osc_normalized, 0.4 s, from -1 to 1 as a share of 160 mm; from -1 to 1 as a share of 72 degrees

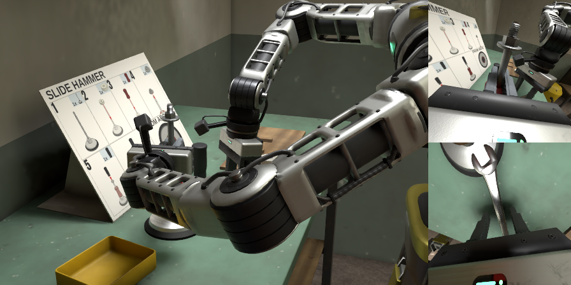R 394 -103 46, 10 6 -99, 58 -81 0, 45. L 499 -22 168, 7 -100 -2, -100 -7 0, 12. Base. Camera 176 963 546, 22 -91 -34, -97 -24 -1

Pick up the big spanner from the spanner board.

[0.014, 0.009, -0.138, 0.000, 0.000, -0.003, 0.19, 0.000, 0.000, 0.000, 0.000, 0.000, 0.000, 0.99, 0.000, 0.000, 0.000]
